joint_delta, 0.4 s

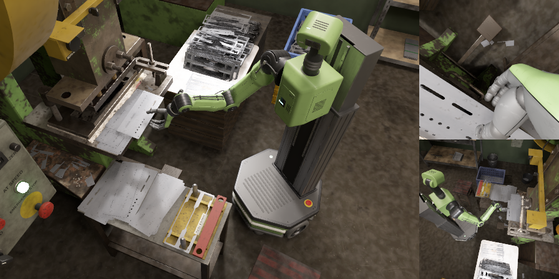R joints 19 23 104 -89 -137, 578 -396 764, 74 -63 -22, -10 22 -97, 43, tips 15 16 125, 21 74 126, 4 73 125, -12 72 121. Torso joints 529. Base. Camera 852 659 1978, -30 -53 -79, -88 48 1

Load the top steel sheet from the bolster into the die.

R500500500500500484t500508500i500490500m500492500r500493500 B500500500
